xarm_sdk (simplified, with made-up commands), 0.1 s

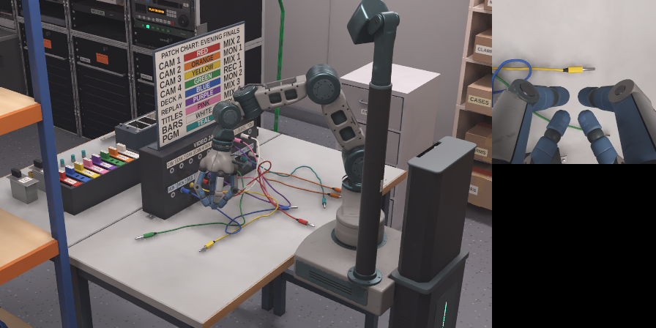R 439 196 984, -2 25 -97, 65 74 18, 22, tips 0 -21 157, 20 0 157, 0 20 157, -20 0 157. Base. Camera -863 1605 2016, 58 -69 -43, -77 -64 0
arm.set_servo_cartesian([439.2, 196.1, 984.1, 169.3, -10.3, 140.4])
arm.set_gripper_position(117)
arm.move_thumb(0.0, -20.8, 157.4)
arm.move_index(19.9, 0.0, 157.1)
arm.move_middle(0.0, 20.3, 157.4)
arm.move_ring(-19.9, 0.0, 157.0)
base.move(0.0, 0.0, 0.0)

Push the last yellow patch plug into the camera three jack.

arm.set_servo_cartesian([439.5, 195.2, 984.2, 169.2, -10.4, 140.7])
arm.set_gripper_position(118)
arm.move_thumb(0.0, -20.7, 157.6)
arm.move_index(20.1, 0.0, 157.0)
arm.move_middle(0.0, 20.1, 157.1)
arm.move_ring(-20.2, 0.0, 157.2)
base.move(0.2, 0.0, 0.0)
